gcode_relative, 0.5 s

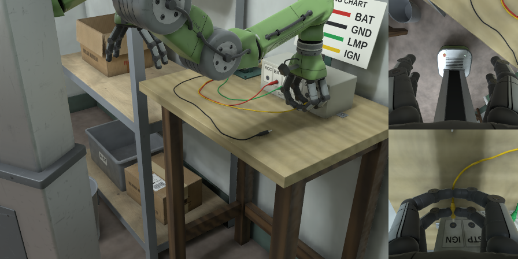R 459 -411 886, 0 0 -100, 53 85 0, 0, tips 18 -6 130, 18 6 130, -18 8 129, -18 -10 129. L 388 24 987, 0 0 -100, 0 -100 0, 126, tips 18 74 147, 18 -74 147, -18 -74 147, -18 74 147. Base. Camera -564 -554 1376, 80 35 -48, 39 -92 -1

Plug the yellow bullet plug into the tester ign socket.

T1 G91 G1 X12.9 Y-9.0 Z0.8 A0.0 B0.1 C-0.5 S0.0
